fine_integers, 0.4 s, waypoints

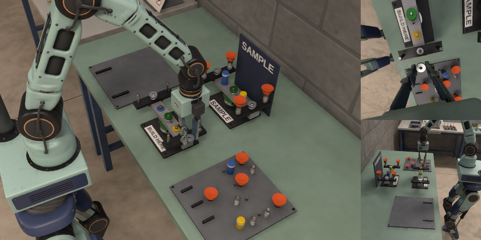R 422 -75 994, -1 -1 -100, 99 12 -1, 28. Base. Camera 32 -833 1935, 30 63 -72, 90 -43 0
42180,-7547,99367,-20875,-23461,165,2836,0,0,0

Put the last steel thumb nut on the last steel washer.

42428,-4691,101101,-11254,-29285,106,2594,6,0,0
